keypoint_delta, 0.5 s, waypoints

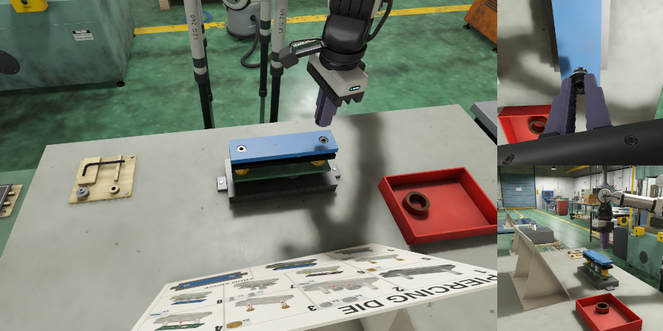R 143 376 417, 0 100 1, -32 -1 95, 11. Base. Camera 568, 0 78 62, 100 1 0

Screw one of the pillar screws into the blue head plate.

R513509501501500505504500496 B500500500
